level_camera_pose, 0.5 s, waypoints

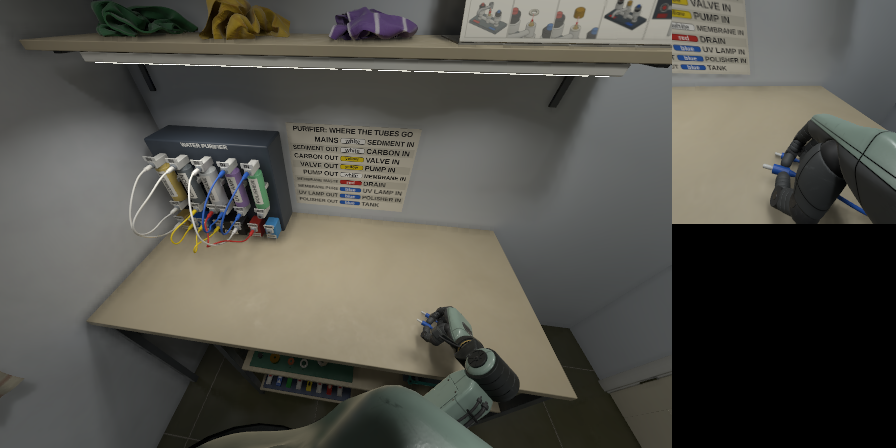R 279 713 310, -38 87 31, 63 0 77, 2, tips 22 39 128, 25 65 131, 8 54 75, -14 52 67. Base. Head -54 43. Camera 756, 0 68 73, 100 0 0
R570678328462587531563500577002t500500500i500500500m500500500r500500500 B500500500 E500500

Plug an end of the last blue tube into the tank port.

R578648336461580545579505561000t501512495i502489494
